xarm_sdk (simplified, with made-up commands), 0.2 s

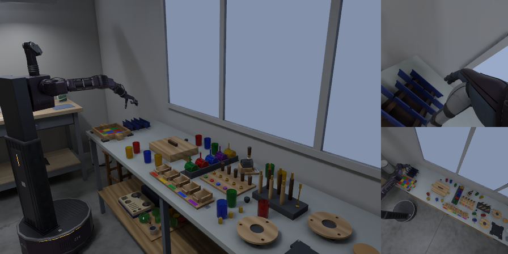R 677 -226 196, 8 -3 -100, 94 -34 8, 81, tips 13 -11 103, 20 89 104, 5 90 105, -9 33 56, -18 33 50. Base. Camera -908 -1891 732, 79 53 -31, 55 -83 -2
arm.set_servo_cartesian([677.2, -226.0, 196.2, 175.2, 0.0, 70.1])
arm.set_gripper_position(850)
arm.move_thumb(12.7, -10.6, 103.2)
arm.move_index(19.7, 88.9, 104.3)
arm.move_middle(5.5, 89.6, 105.3)
arm.move_ring(-8.5, 33.4, 55.6)
arm.move_little(-17.9, 32.6, 50.5)
base.move(0.0, 0.0, 0.0)

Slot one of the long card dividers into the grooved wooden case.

arm.set_servo_cartesian([676.0, -226.0, 176.9, 175.2, 0.0, 70.1])
arm.move_thumb(12.5, -10.3, 103.3)
arm.move_ring(-8.6, 33.5, 55.5)
arm.move_little(-17.7, 32.9, 50.3)
base.move(0.0, -0.2, 0.0)
